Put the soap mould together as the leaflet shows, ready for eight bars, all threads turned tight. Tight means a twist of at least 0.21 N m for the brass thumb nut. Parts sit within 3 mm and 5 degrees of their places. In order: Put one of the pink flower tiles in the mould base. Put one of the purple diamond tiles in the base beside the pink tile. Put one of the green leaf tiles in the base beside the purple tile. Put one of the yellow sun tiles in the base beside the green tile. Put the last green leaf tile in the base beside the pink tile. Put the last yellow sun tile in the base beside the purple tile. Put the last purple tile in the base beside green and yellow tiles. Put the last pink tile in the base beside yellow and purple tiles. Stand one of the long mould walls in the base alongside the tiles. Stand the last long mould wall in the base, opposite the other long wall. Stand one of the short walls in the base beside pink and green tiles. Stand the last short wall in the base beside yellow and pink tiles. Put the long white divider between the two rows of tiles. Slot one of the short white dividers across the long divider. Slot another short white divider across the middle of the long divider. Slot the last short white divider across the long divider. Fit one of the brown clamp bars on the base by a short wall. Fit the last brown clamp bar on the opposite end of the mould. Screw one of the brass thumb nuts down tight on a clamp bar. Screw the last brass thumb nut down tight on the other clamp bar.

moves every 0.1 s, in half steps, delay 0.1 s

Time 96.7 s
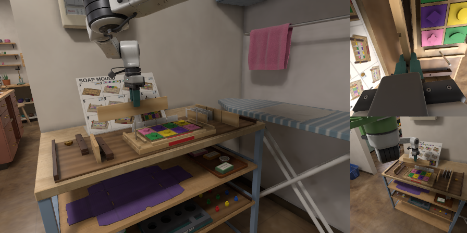C515 R460541465500600501559501419012e459463385

R608458437490506492500e491480467
R608476437488506488500e495490474
R606494438488504488500
R599522443486504489500
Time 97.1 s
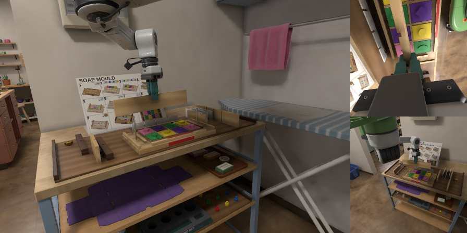C515 R482536452506600493556491417012e458461378

R589548450486506489500
R572568460486504489500e511548510
R556576470489502490500e513548514
R535564481490502493500
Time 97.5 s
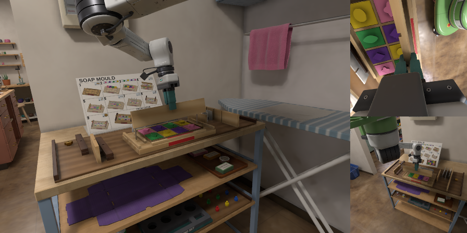C515 R498549444513598484552479417012e460470380

R519544489493502494500
R509524496
R505514497
hold
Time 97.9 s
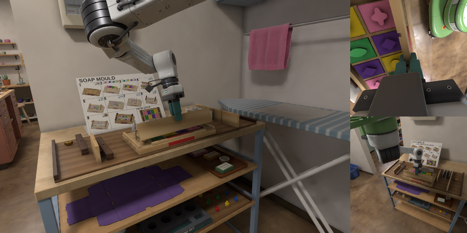C515 R501556442515597480551475418012e461475381

hold
hold
R500504500
R500510500
R501512502
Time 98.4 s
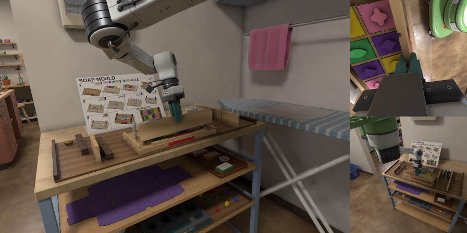C515 R501557442515597480551475418012e462476381

R501510502
R498506501
R495504498498500501500
R496504500497500503500
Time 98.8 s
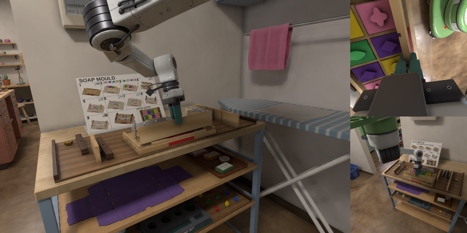C515 R500559443515597480551475418012e462477381

R498504501
R501502502502500504500
R501500502504500505500
R502502499512500508500
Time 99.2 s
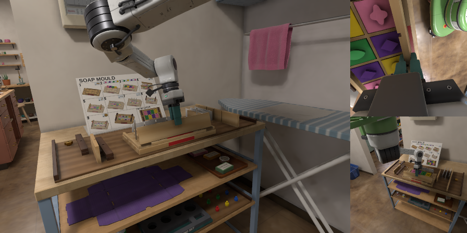C515 R500560443513597480552476418012e462477382

R504502494521500512500
R505504491527500516500
R507506490527500516500
R506506493518500510500
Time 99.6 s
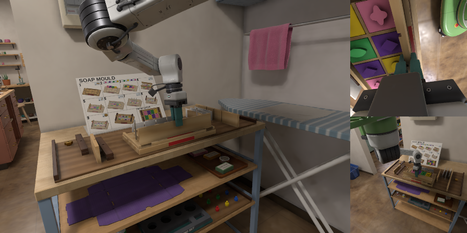C515 R501561441503600495553494415012e461476374

R505506496
hold
hold
hold
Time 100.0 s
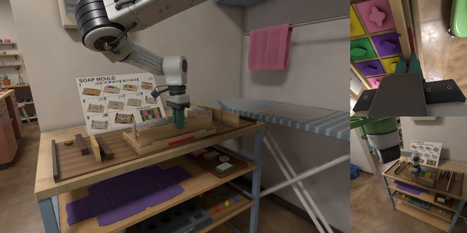C515 R501562441500600500553500415012e461477373

R500500500500500500511
hold
hold
hold
hold
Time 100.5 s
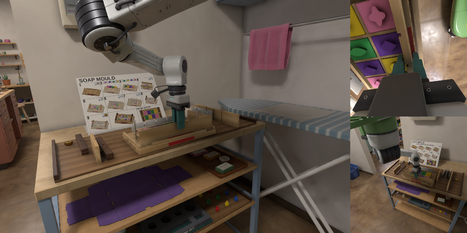C515 R501562441500600500553500415023e461477373

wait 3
R500484500e495484504
R500466500
R500454500
R503454503500498500500
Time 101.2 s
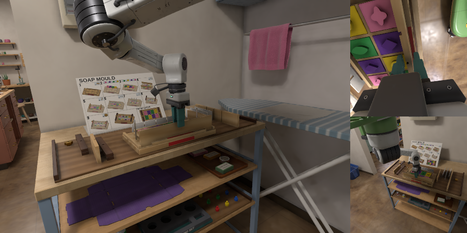C515 R501558441500600501553500415023e460473373

R515458517500488500500
R528464538500476500504
R548470562500460500500
R564476581500446500500
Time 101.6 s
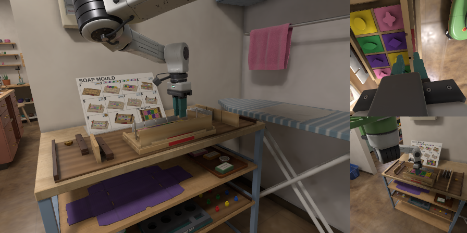C515 R505549446500600501563500422023e461473381

R574484594500438500500e537530613
R576490599500434500500e545526618
R577496601500434500500e555526615
R577502601500432500500e564528609
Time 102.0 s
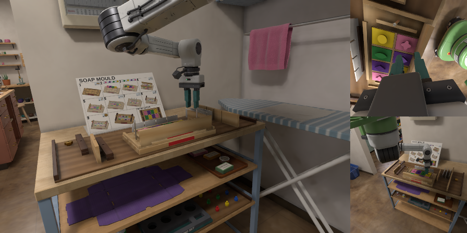C515 R520546466500600500590500457027e470479405

R577510601500432500500e572528603
R577520601500432500500e580528597
R577530601503434501500e587526590
R576536599503434501500e593522583
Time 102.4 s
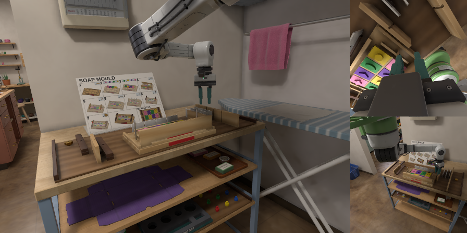C515 R537549487500600499600500505027e487485426

R571538593502438499500e593518574
R560538582502446499500
R543532560503462501500
R527522538503476501500
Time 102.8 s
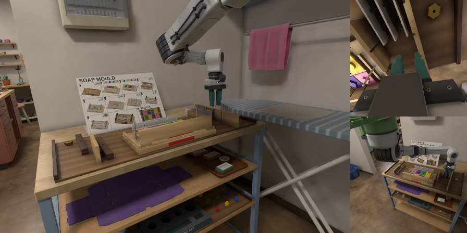C515 R551557505500600499589500545027e505488439

R511510519503488501500
hold
hold
hold
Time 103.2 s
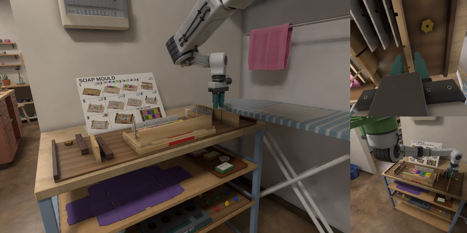C515 R553559509500600500586500552027e507488441

hold
hold
R497500499
hold
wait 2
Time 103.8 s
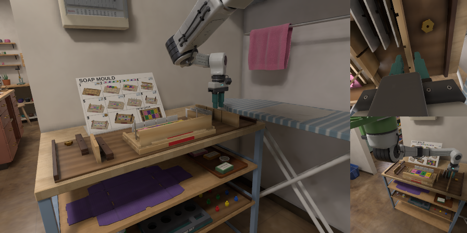C515 R553559509500600500586500551027e507488441

R498510501
R498522501500500500494
R498534501
R501536502
R501526502
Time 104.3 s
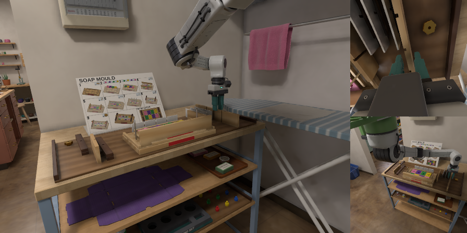C515 R552565509500600500586500552024e509491440

R500514500
hold
hold
R500498500500500500479
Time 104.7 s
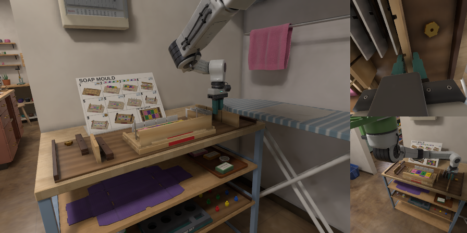C515 R552567509500600500586500551021e510492440

hold
hold
hold
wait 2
R500482500
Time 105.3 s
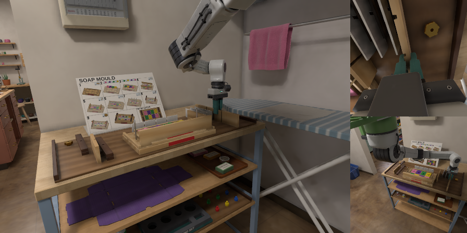C515 R552567509500600500586500551011e510491440

R500464500
R500448500e483474506
R502444499e483472506
R500440500500498500500e485474505
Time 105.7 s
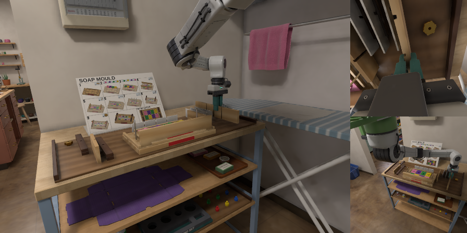C515 R552560509500600500586500551011e507487441

R497442497500496500500e483478501
R483450492500488500500e475480494
R466458485499478498500
R442466474500462500500
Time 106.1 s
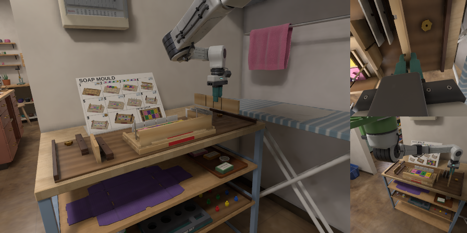C515 R550549508500600500582500557011e502484439

R420472464500448500500
R402478455500434500500e429508436
R391482449500426500500e428510425
R385488445505424497500e427518408
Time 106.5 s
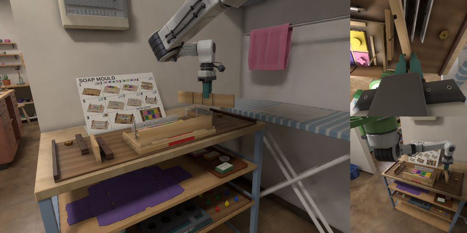C515 R532543500500600501553500585011e488485427

R384492443512424497500e434528394
R385496441515424500500e443530390
R389500441513424500500e457530392
R393510446514426502500e471532399
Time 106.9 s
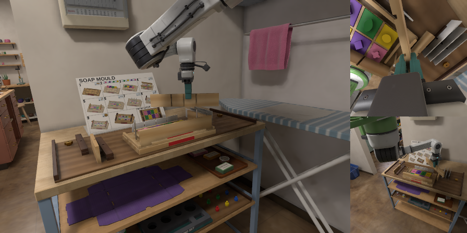C515 R508542488499600509500491600011e476492404

R400522449513430505500e484534408
R419536458514442507500e497536422
R440546466512456508500e506536436
R466546478510474507500
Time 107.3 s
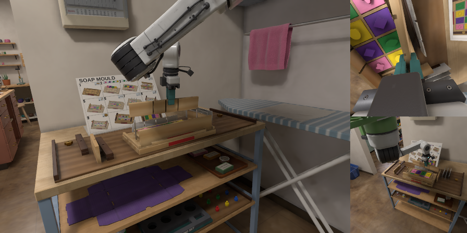C515 R489548478490598517456481588011e474499387

R484538490507488506500
R496524495504496505500
R498512496
hold
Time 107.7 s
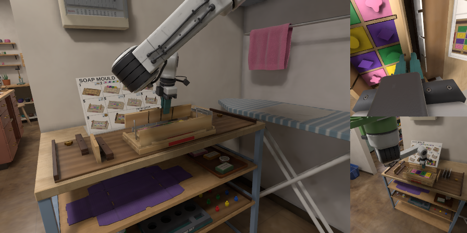C515 R486555476485597520449475582011e476503383

R500500500
hold
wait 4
R503498501
hold
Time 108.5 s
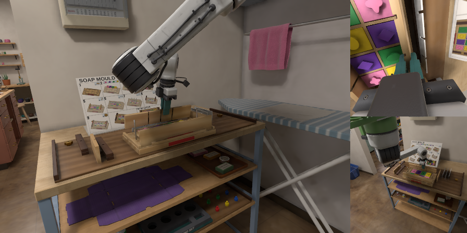C515 R486556476485597520449475582011e476503383

hold
hold
R497506499
R498512501
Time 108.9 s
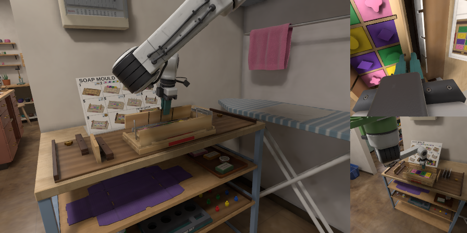C515 R486556476485597520449475582011e477503383

R500512500
R502510499
R504506498
R504504500
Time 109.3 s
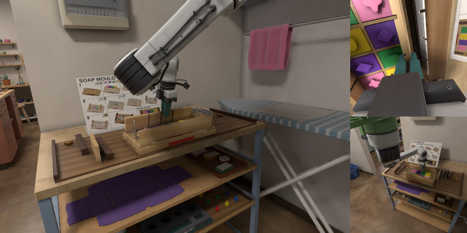C515 R486559476485597520449475582011e477504383

R503502501501500497500
R502502499502500495500
R501502497500500496500
R500500496497500497500
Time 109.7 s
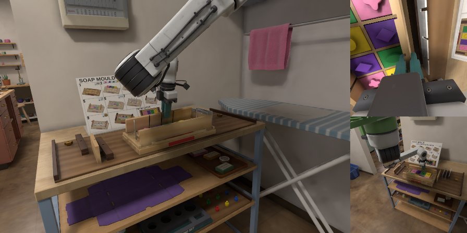C515 R486559476488597521448476582011e478505382

R498502501486500493500e492484526
R494502505477500489500
R493506510473500484500
R493506510475500485500
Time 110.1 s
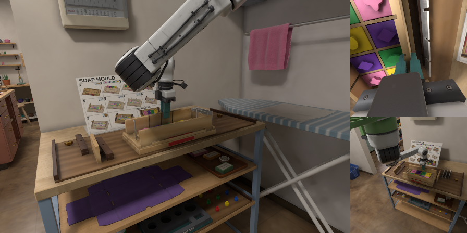C515 R485561477495600507447492585011e477502390

R497504508485500491500
R499504503
R498504501500500500500
hold
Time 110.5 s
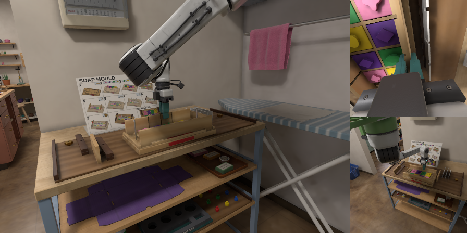C515 R485562477500600500447500585011e478500395

hold
hold
R500500500500500500511
hold
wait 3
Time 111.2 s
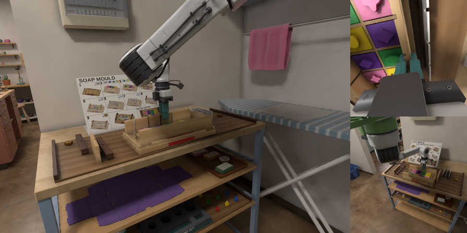C515 R485562477500600499447501585014e478500395

hold
hold
hold
R500482500
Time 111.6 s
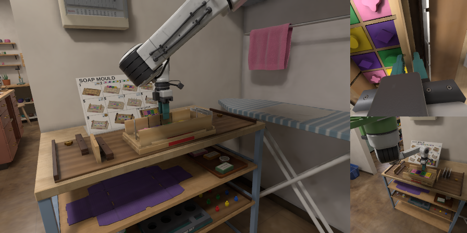C515 R485562478500600500447500585022e478500395

R500466500
R500456500e487480500
R496454495500502500500e484478499
R485456481500512500500e481478482
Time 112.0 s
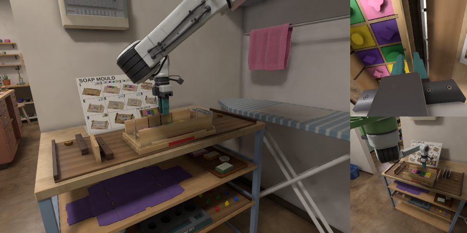C515 R485554477500600500447500585022e475497395

R470464463500526500504e477480464
R448470440500544500500e470478439
R433478421500556500500e467478418
R421482409500564500500e468474407
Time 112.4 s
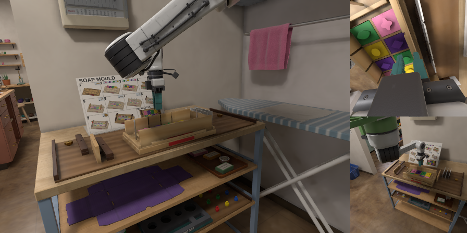C515 R475547466500600500473500596026e469492383

R419488405500568500500e474472406
R418494403497570499500e482472407
R417500402497570499500e488472411
R418508403500570500500e494476415
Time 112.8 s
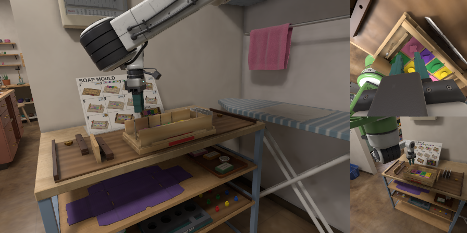C515 R458546446500600500523500597026e465487363

R418516403500570500500e499478417
R418528403500570500500e504484428
R416536404500568500500e508488437
R423540410500564500500e509490447
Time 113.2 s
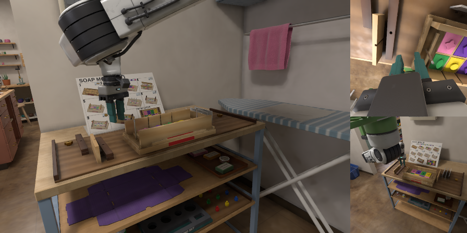C515 R440552425500600500566500575026e466483347

R433538421498558501500
R452532443498542501500
R471524465500526500500
R486512484500514500500
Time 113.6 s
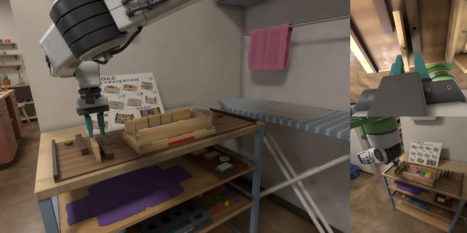C515 R430559413500600500586500551026e468483341

hold
hold
hold
R500510500
